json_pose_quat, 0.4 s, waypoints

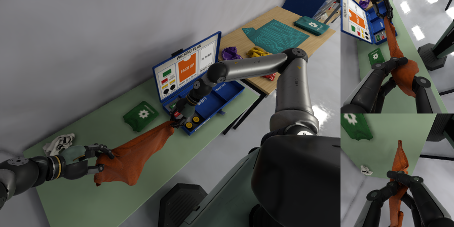R 439 -140 391, 12 53 -84, -98 -7 -19, 0, tips 0 2 143, 23 -12 140, 0 18 150, -23 -8 141. L 443 172 518, 0 -64 -77, -87 37 -32, 0, tips 0 0 141, 23 12 140, 0 -11 151, -23 12 140. Base. Camera 191 115 1053, 38 -36 -85, -65 -76 3
{"right": {"position": [0.439, -0.140, 0.391], "rotation": [0.251, -0.718, 0.635, 0.137], "gripper": 0.000, "thumb": [0.000, 0.002, 0.143], "index": [0.023, -0.012, 0.140], "middle": [0.000, 0.018, 0.150], "ring": [-0.023, -0.008, 0.141]}, "left": {"position": [0.443, 0.172, 0.518], "rotation": [0.170, 0.476, -0.811, 0.294], "gripper": 0.000, "thumb": [0.000, 0.000, 0.141], "index": [0.023, 0.012, 0.140], "middle": [0.000, -0.011, 0.151], "ring": [-0.023, 0.012, 0.140]}, "base": [0.000, 0.000, 0.000]}

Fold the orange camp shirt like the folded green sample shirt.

{"right": {"position": [0.439, -0.141, 0.421], "rotation": [0.240, -0.712, 0.655, 0.081], "thumb": [0.000, 0.022, 0.130], "middle": [0.000, -0.008, 0.139], "ring": [-0.023, -0.008, 0.142]}, "left": {"position": [0.443, 0.187, 0.510], "rotation": [0.137, 0.530, -0.779, 0.304], "thumb": [0.000, -0.015, 0.131], "index": [0.023, 0.013, 0.140], "middle": [0.000, 0.014, 0.139]}}
